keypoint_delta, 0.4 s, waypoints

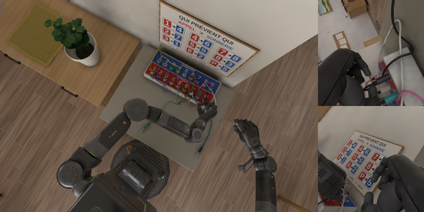R 362 852 54, -35 60 72, -27 -80 54, 10, tips 17 29 106, 18 65 108, 6 43 74, -10 41 66, -21 39 60. L 254 951 170, -7 39 92, -100 -6 -5, 11, tips 17 -29 106, 17 -65 108, 6 -44 75, -10 -40 66, -22 -40 59. Base. Camera 1050, 0 99 15, 100 0 0

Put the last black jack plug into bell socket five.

R500500500499497503501505498t500500500i499500500m500500500r500500500l499500500 L497448459509539482518539477t500501500i500500500m500500500r500500500l501501501 B500500500
